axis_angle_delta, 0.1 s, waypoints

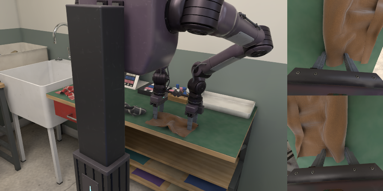R 408 -102 833, 0 0 -100, 100 5 0, 54. L 400 91 833, 0 0 -100, -100 -4 0, 51. Base. Camera -565 -488 1404, 76 53 -38, 58 -81 2

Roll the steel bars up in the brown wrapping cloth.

right position: 0.2 0.1 -0.1; rotation: 0.04 -0.25 -0.97 0.6; gripper: 4.4
left position: 0.2 -0.1 -0.1; rotation: -0.62 -0.29 0.73 0.6; gripper: 4.5
base: 0.0 -0.1 0.0
